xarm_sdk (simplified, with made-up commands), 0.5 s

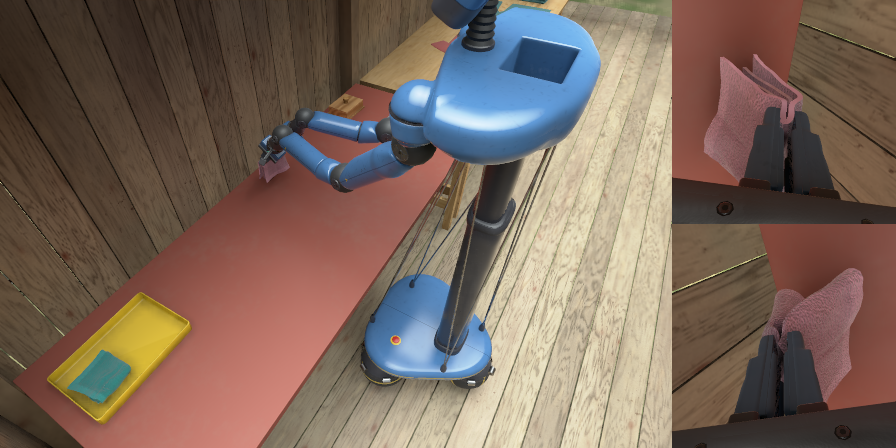R 765 -35 974, 61 5 -79, -79 6 -61, 9. L 770 59 972, 60 -11 -79, 79 -1 61, 9. Base. Camera -249 1062 2055, 39 -57 -73, -84 -54 -3
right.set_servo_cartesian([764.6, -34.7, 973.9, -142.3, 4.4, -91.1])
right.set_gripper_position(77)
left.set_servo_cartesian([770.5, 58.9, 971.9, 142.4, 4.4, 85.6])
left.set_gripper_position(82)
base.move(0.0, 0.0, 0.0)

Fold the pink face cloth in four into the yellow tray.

right.set_servo_cartesian([764.4, -35.4, 974.2, -142.2, 4.5, -91.2])
right.set_gripper_position(46)
left.set_servo_cartesian([770.3, 58.9, 972.2, 142.2, 4.1, 85.5])
left.set_gripper_position(48)
base.move(-1.6, 148.4, 0.0)
